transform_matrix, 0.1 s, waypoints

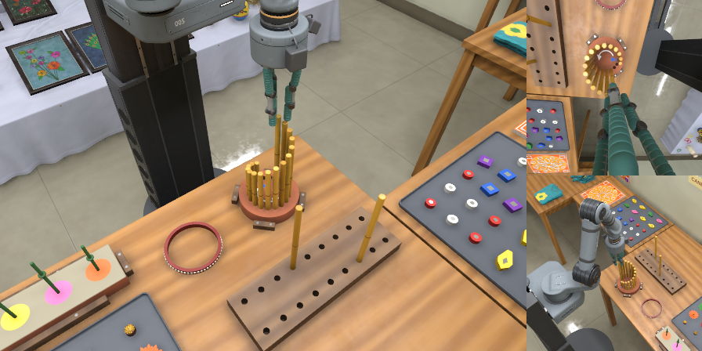R 437 8 232, 1 0 -100, -71 -70 -1, 24. Base. Camera 879 -428 752, -49 44 -75, 67 74 -1
matrix: 0.703 -0.711 0.012 0.437 -0.711 -0.703 0.005 0.008 0.005 -0.012 -1.000 0.232; gripper: 0.024
base: 0.000 0.000 0.000

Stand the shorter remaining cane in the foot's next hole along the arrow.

matrix: 0.703 -0.711 0.011 0.443 -0.711 -0.703 -0.003 0.004 0.010 -0.005 -1.000 0.254
